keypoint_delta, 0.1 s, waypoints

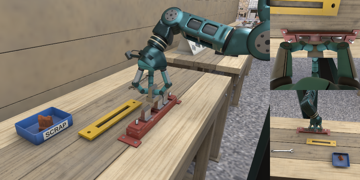R 56 283 627, 0 100 0, 89 0 46, 16, tips 0 -15 134, 13 7 135, -17 10 137. Base. Camera 389, 0 40 92, 100 -1 0

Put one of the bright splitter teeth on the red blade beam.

R501523500512500506487500493t500503498i494496495m512494492 B500500500
